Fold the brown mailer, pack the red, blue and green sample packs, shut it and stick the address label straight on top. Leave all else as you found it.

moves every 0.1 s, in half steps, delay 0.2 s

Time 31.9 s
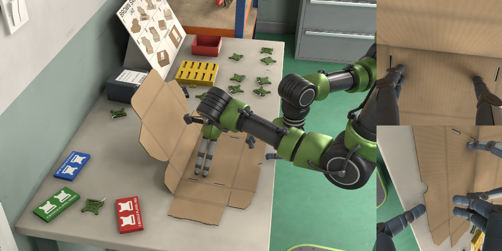C538 R548714495441579516424438521046t500468629i512531631m488531630e642662532 L512717495486599502526501597126t500576646i512426647m488425646e584662426

R494518502500502500500 Lt500500499m500508502
R492516502 Lm500508503
R490510503 L503530495
R485504506 L505530495t500499500
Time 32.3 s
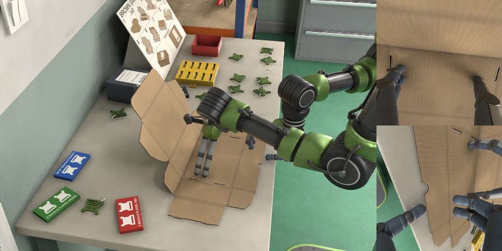C538 R548716495441579517424438521046t500468629i512531631m488531630e642662532 L512717495486599503526501597126t500576646i512426647m488425646e584662426

R479502508t500499501 L507530494m500509504
R475502509 L509530494
R475502507t500498501 L511530493t500498501
R477504506 Lm500509504
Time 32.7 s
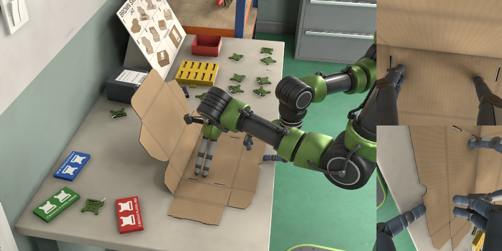C538 R546716495441579517424438522045t500469629i512531631m488531630e641662531 L512717495485599502526502597126t500576645i512426647m488425646e584662426

Rt500501502 Lm500510503
Rt500503502
Rt500504502
Rt500505502 Lt500497502m500510504
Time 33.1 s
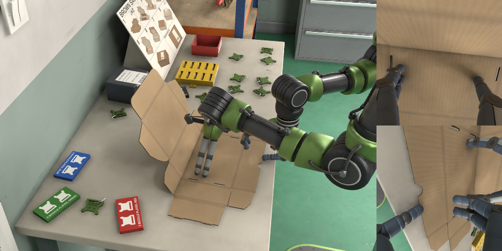C538 R545716496442580517423440522049t500464628i512531631m488531630e640662530 L512717495484599502526502597126t500576645i512426647m488425646e585662426

Rt500506502
R483502505
R483492505t500507502 Lt500496501m500511504
R481484505
R481480505t500509501
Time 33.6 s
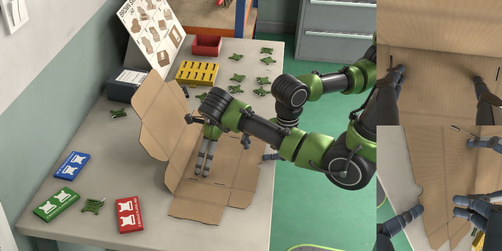C538 R545715496442580516423440522049t500464630i512531631m488531630e640662530 L512717495484599503526502597126t500576645i512426647m488425646e585662426

R481478505t500512499 Lt500496502
R479474506t500515497 Lm500512504
R476472504t500517496
R472474505t500518495
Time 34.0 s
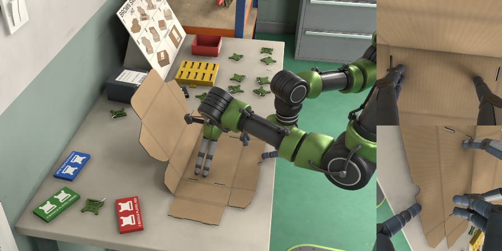C538 R544712496442580517423440521054t500460633i512531631m488531630e639662530 L512717495484599502525502597126t500576645i512426647m488425646e585662426

R471476506t500519495 Lt500495502
R468478505t500519494
R470484504t500519495 Lm500513504
R474492503 Lm500513505
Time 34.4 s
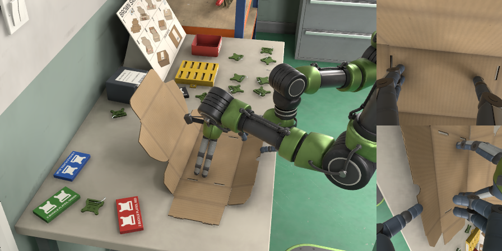C538 R543708497443580516423440521050t500464631i512531631m488531630e638663529 L512717495484599503525502597126t500576645i512426647m488425646e585662426

R489502499 L511530493
R516510491t500504501 L505530495m500514505
R536522488t500498503 Lt500495502
R546534486t500491503 L503530495
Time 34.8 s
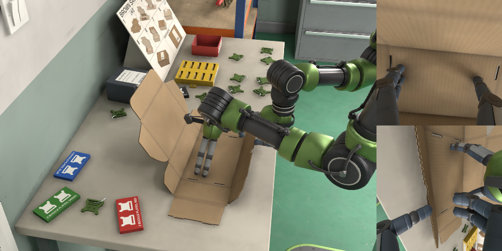C538 R541706497442579517424439521033t500481625i512531631m488531630e637663528 L512717495484599503525502597126t500575645i512426647m488425646e585662426

R537542490t500489503 Lt500495503m500515505
R517546495t500490502 Lt500494503
R504540499
R496526501 Lm500515505
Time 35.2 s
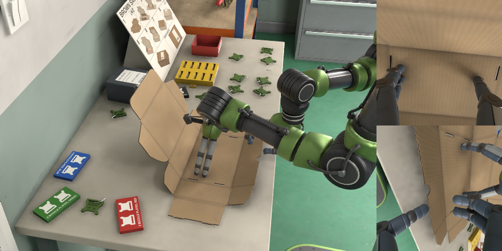C538 R548712495441579517424438521042t500472629i512531631m488531630e641662532 L512717495485599502525502597126t500576645i512426647m488425646e584662426

hold
Lm500516505
R498500501
hold
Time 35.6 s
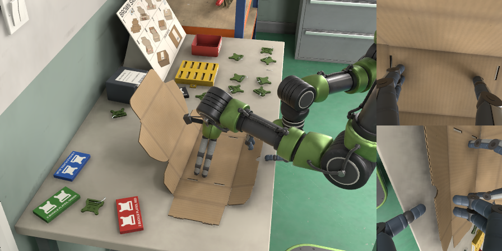C538 R548716495441579517424438521046t500468630i512531631m488531630e642662532 L512717495485599502525501597126t500576646i512426647m488425646e584662426

L505528495
L503512495t500493502m500517505
L503494497
L501474498
L501458496500500500500
L495452472t500499500m500503501
L489460443t500504499m500490497
